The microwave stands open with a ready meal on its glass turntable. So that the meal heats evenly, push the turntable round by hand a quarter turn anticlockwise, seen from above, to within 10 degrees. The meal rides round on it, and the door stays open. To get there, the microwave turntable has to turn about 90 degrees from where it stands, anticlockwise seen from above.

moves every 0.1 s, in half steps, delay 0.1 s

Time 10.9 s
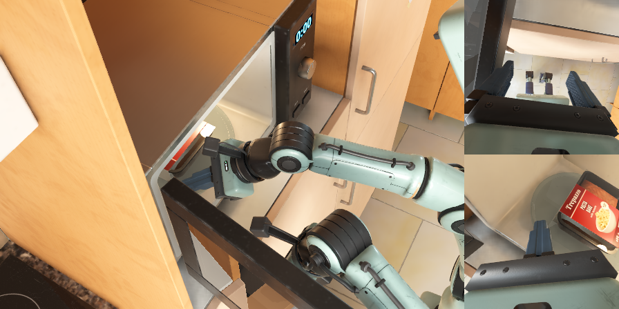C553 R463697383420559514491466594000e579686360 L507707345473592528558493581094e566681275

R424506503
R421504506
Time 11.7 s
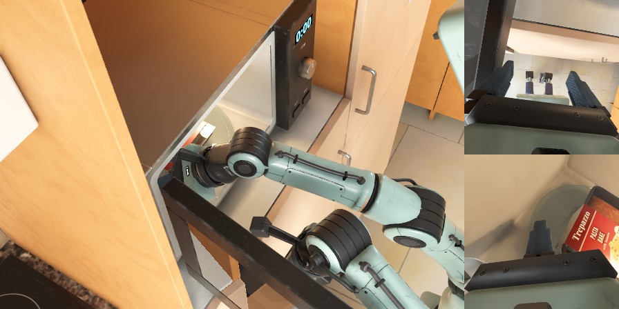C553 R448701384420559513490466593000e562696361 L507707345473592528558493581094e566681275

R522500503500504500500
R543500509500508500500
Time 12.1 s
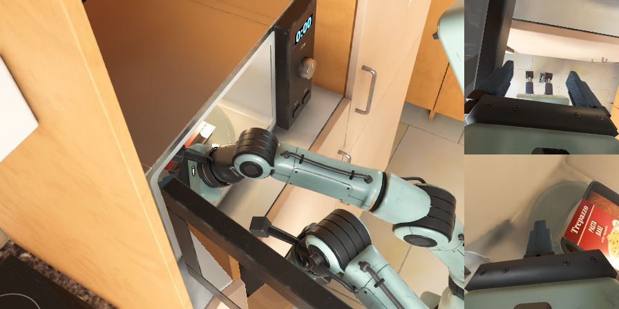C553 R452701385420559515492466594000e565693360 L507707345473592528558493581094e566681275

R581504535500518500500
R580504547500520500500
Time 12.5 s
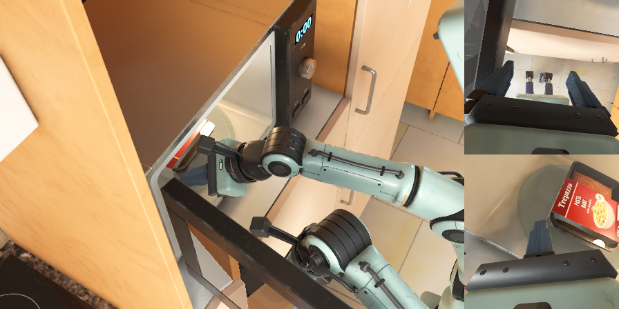C553 R464701390422558523502466594000e578687358 L507707345473592528558493581094e566681275

R562502574500520498500
R552504582500520500500
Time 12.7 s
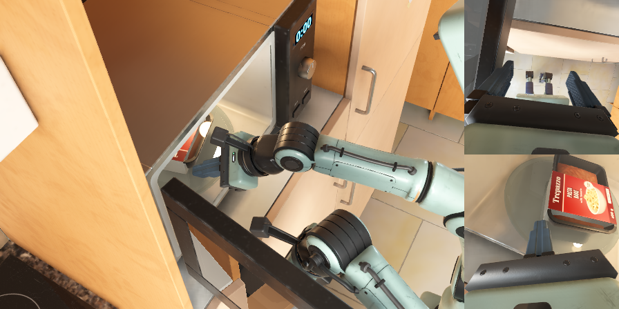C553 R471701397424559528508466594000e585684358 L507707345473592528558493581094e566681275

R543506587500522500500
R531506588500520500500
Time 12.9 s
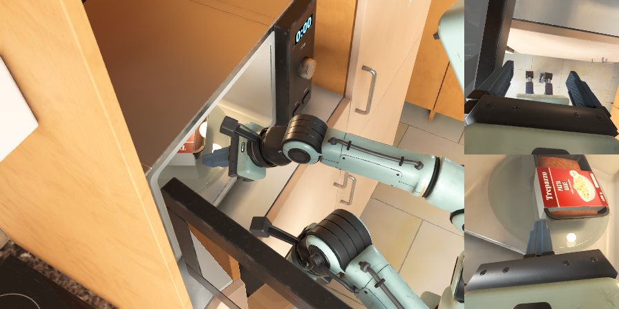C553 R474701402425559531512466593000e586684358 L507707345473592528558493581094e566681275

R521504584500518500500
R512502572500516500500
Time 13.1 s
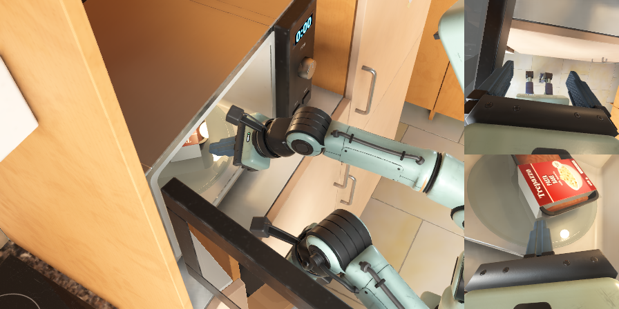C553 R477702411427559536518466592000e586684360 L507707345473592528558493581094e566681275

R505500556500512500500
R501500533
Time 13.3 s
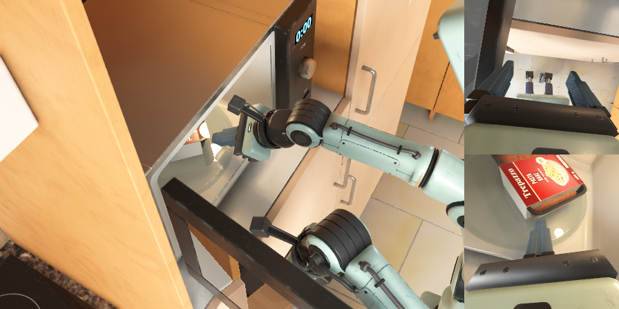C553 R478702416429559539522466591000e585684361 L507707345473592528558493581094e566681275

hold
hold
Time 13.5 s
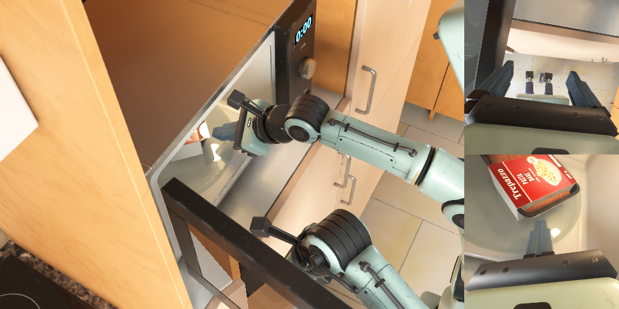C553 R478702418429559540523466591000e584684361 L507707345473592528558493581094e566681275

hold
R500500500
hold
R495500487
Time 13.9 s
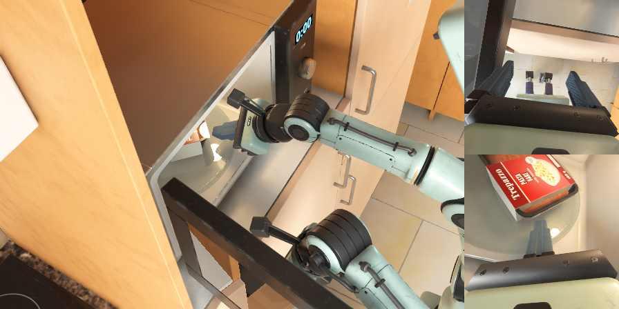C553 R478702418429559540523466591000e584684361 L507707345473592528558493581094e566681275

R484500460e483508462
R472500431e472514439
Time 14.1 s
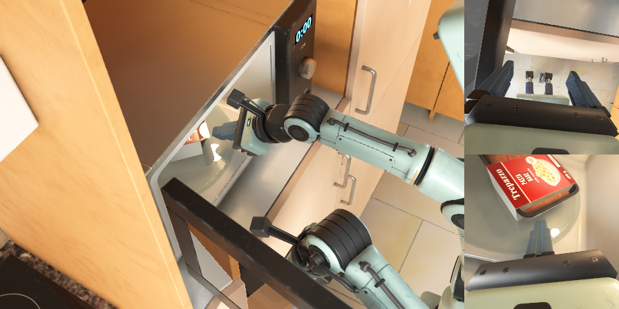C553 R477702416429559540523466591000e583685360 L507707345473592528558493581094e566682275

R461500412e462520427
R462502418
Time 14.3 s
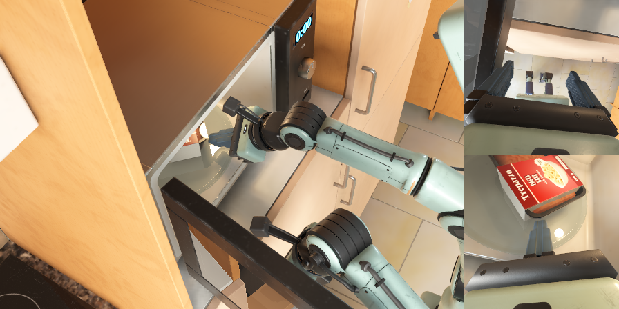C553 R475702412429559540523466591000e582685357 L507707345473592528558493581094e566682275

R474502448
hold
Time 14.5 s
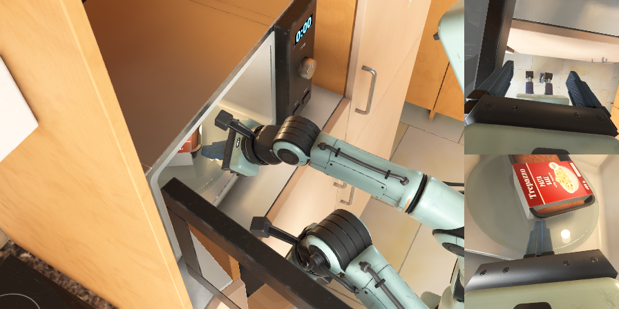C553 R472702405429559540523466591000e579687351 L507707345473592528558493581094e566682275

hold
hold
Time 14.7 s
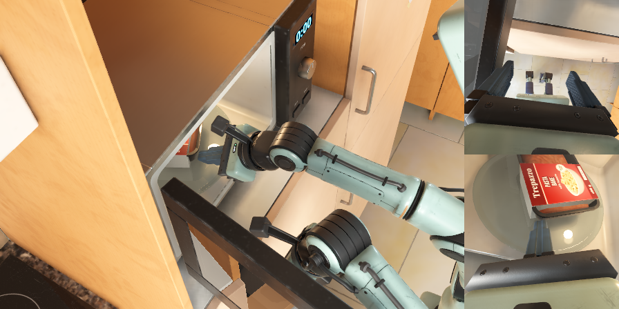C553 R471702403429559540523466591000e578688349 L507707345473592528558493581094e566682275

R498500498
R501498496
R513494484500498498500
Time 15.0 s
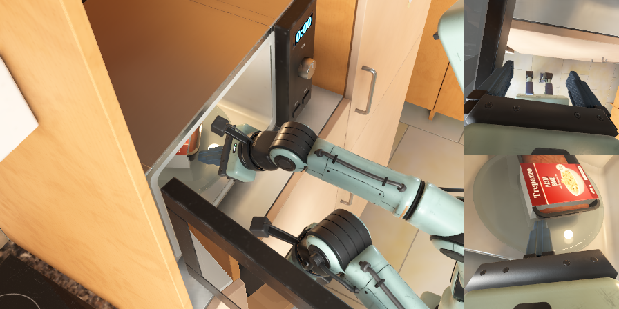C553 R471702403429559540523466591000e578688349 L507707345473592528558493581094e566682275

R525488466500494498500
R514486444500484498500e528492481
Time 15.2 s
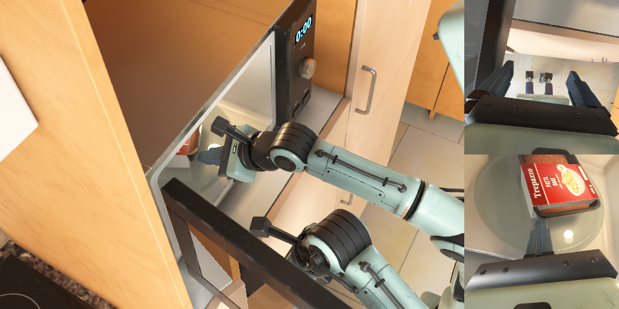C553 R471702402429559540523466591000e578688349 L507707345473592528558493581094e566682275

R488490428500474500500e515496489
R453498429500468500500e485504505
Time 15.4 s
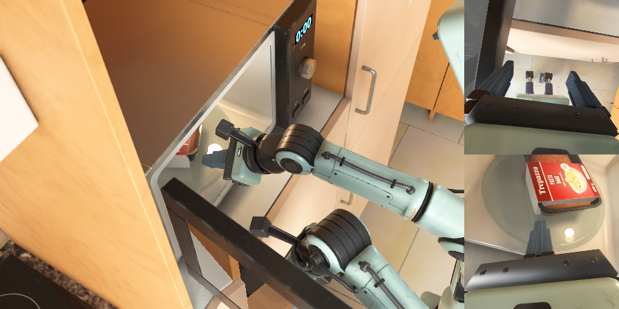C553 R473701397428559536518466592000e582687347 L507707345473592528558493581094e566682275

R430506443500468500500e463512523
R428512465500472500500
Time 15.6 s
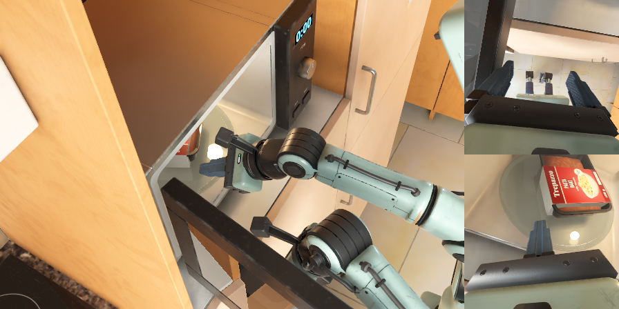C553 R471701393426559531512466593000e581687347 L507707345473592528558493581094e566681275

R438518483500476500500
R458520493
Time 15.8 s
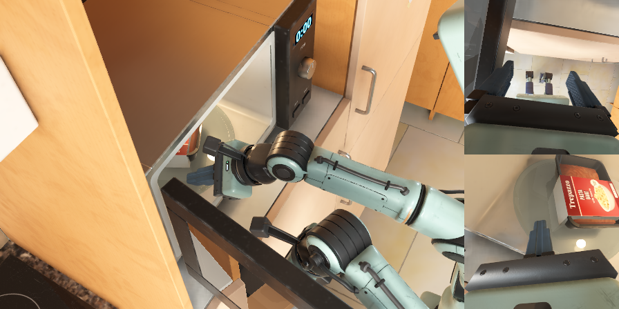C553 R465701389424559525504466594000e577688349 L507707345473592528558493581094e566682275

R476520497
hold
